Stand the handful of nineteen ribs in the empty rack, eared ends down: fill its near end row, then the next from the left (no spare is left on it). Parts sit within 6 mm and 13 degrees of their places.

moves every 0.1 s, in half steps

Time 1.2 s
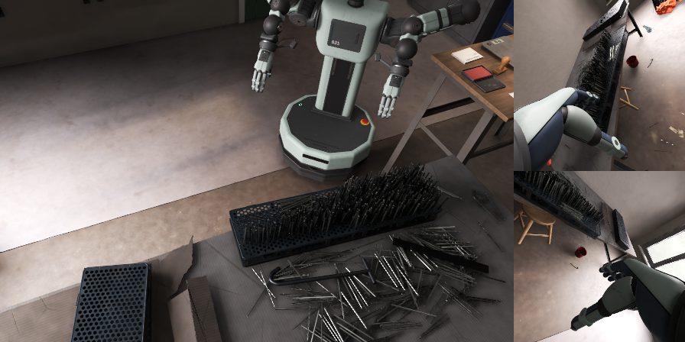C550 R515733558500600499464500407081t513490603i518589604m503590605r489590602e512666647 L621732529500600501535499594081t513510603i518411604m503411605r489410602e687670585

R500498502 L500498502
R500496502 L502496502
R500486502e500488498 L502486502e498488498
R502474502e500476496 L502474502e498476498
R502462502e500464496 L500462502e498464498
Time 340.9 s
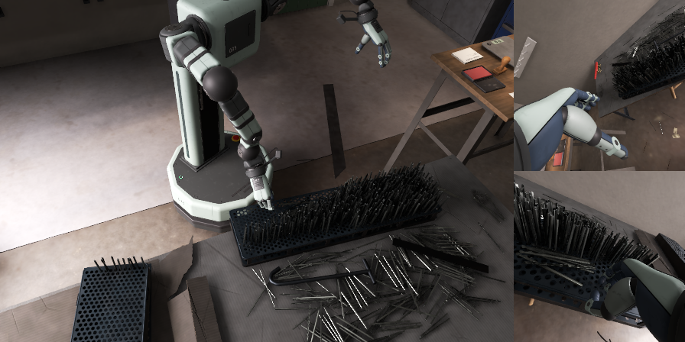C550 R523773449542591500500500400005t514527589i515552590m505536562r492534555e481665467 L599689537499600500426499568081t513510603i518411604m503411605r489410602e571627619

Rt500499501i500500502m500500501r500500501
Rt500498501i499501502m500500501r500500501
R506500503t501498501i500501501m500500501r500500501
R516502504500498498500t501500500i500499500
R526504503500494498500t500500501i500501501
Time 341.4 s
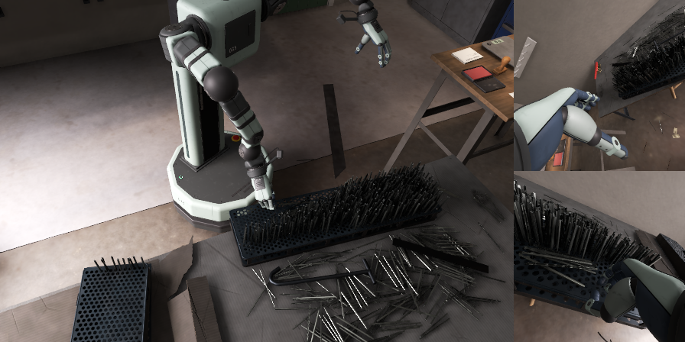C550 R525773449542591500501500400006t515526590i515552591m505537562r492534555e482666467 L599689537499600500426499568081t513510603i518411604m503411605r489410602e571627619

R528504503500494500500
R526504503500494500500
R522506502
R514508501500496500500
R508508503
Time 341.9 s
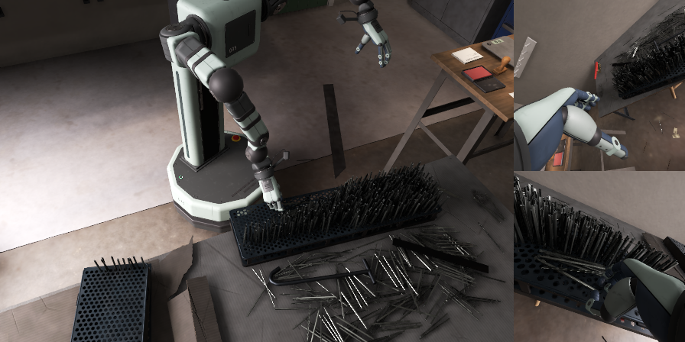C550 R531775449542591502506500400005t515527590i515552592m505537563r492534555e485668469 L599689537499600500426499568081t513510603i518411604m503411605r489410602e571627619

R504506502
hold
hold
R498498500
Rt500504500i500496500
Rt500505500i500495500
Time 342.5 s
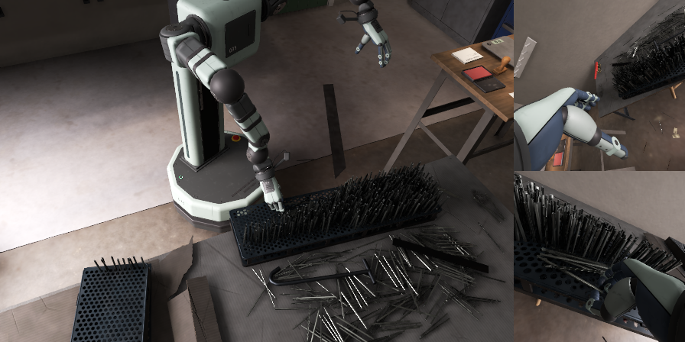C550 R532776450542591503506500400003t515528590i515551592m505537563r492534555e485669469 L599689537499600500426499568081t513510603i518411604m503411605r489410602e571627619

hold
Rt500503500i501495500
Rt500502500i501495500
Rt500502500i501495499
Rt500503500
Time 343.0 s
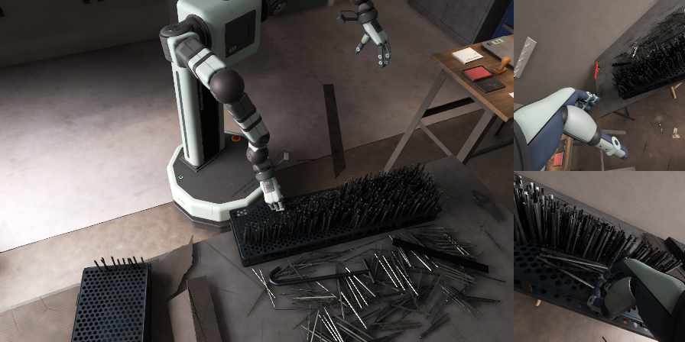C550 R532776449542591502506500400000t515532591i516545592m505537563r492534555e485668469 L599689537499600500426499568081t513510603i518411604m503411605r489410602e571627619

Rt500500499i500498499
Rt500502498i500497498m500500497r500500498
hold
Rt501504498i501496498r500500497
Rm500500497
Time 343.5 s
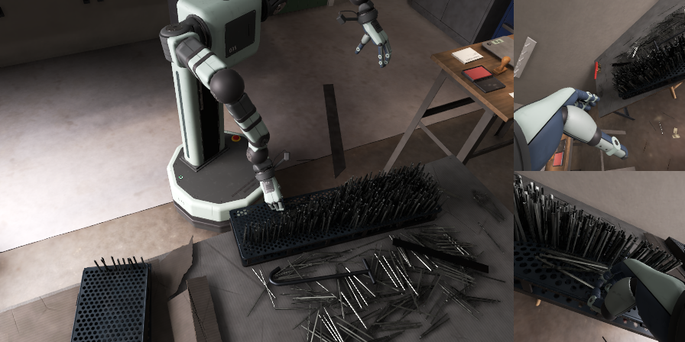C550 R532776449542591503506500400000t515531590i516544592m505537560r492534553e485668469 L599689537499600500426499568081t513510603i518411604m503411605r489410602e571627619

Rt500503499i500497499r500500498
Rr500501498
Rt500503499m500500499
R500494502500500504500
R500486500499500512500
R502476498494498520500
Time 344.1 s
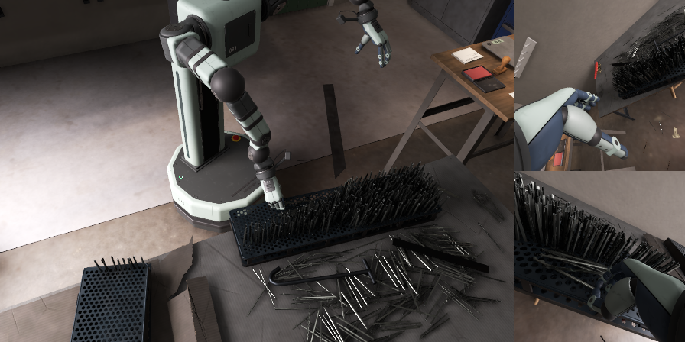C550 R532775450539592502506500400000t514531591i516544592m506537557r492535551e486667470 L599689537499600500426499568081t513510603i518411604m503411605r489410602e571627619

R505470494490494525500
R509466493485486527500
R509468489483482528500
R512470485481480526500
R514470485481478526500
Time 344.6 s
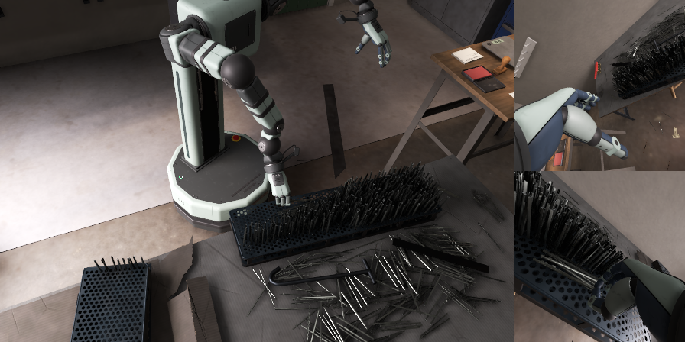C550 R534768447517598493519490402000t514531591i516544592m506537557r492535551e493661476 L599689537499600500426499568081t513510603i518411604m503411605r489410602e571627619

R515470487479478526500
R515472491479478526500
R519472494481478526500
R521470494481478526500
R520472496481480526500
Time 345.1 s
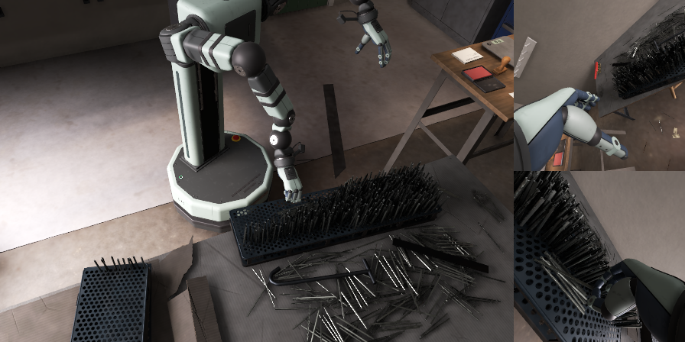C550 R538760444496597477542481411000t514531591i516544592m506537557r492535551e500657485 L599689537499600500426499568081t513510603i518411604m503411605r489410602e571627619

R522474498481480526500
R524476498481478526500
R524476500481478526500
R524478502479478526500
R528480505480478524500e521512530
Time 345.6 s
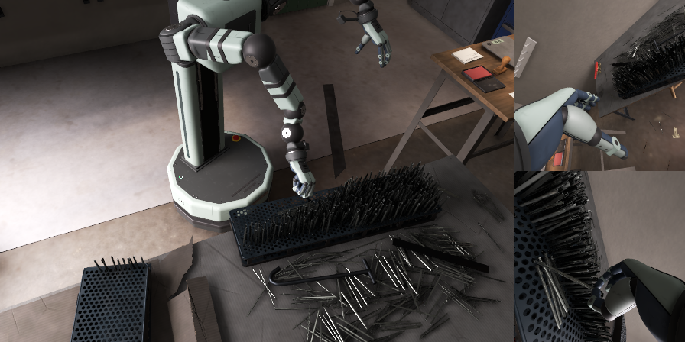C550 R544754443479589459563480425000t514531591i516544592m506537557r492535551e507657495 L599689537499600500426499568081t513510603i518411604m503411605r489410602e571627619

R523476506482478524500e516508524
R516468504481478526500
R496446500484480525500
R471420491486484521500
R447408485488486517500
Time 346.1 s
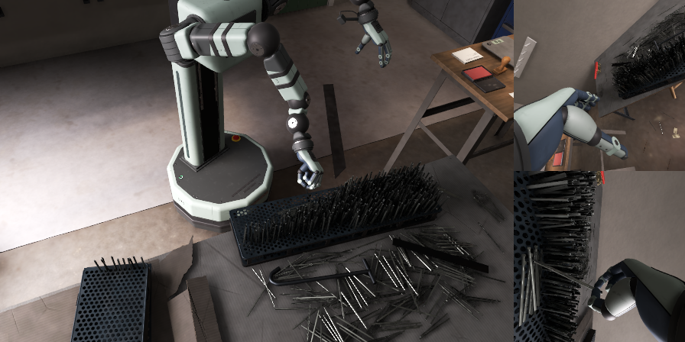C550 R546742443470575441579485441000t514531591i516544592m506537557r492535551e508650501 L599689537499600500426499568081t513510603i518411604m503411605r489410602e571627619

R432412479489488513500
R420430472491490511500
R409452463495494510500
R400474458497496506500
R396490456
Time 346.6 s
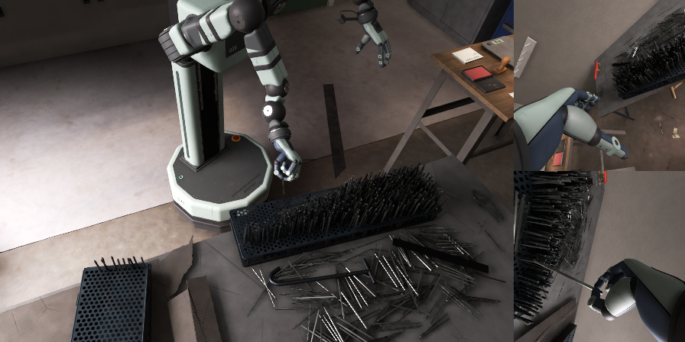C550 R525726434468568434585489448000t514531591i516544592m506537557r492535551e496633499 L599689537499600500426499568081t513510603i518411604m503411605r489410602e571627619

R394496453500498502500
R394498453
R394498455498500502500
R396498456498500502500
R398498456500498502500
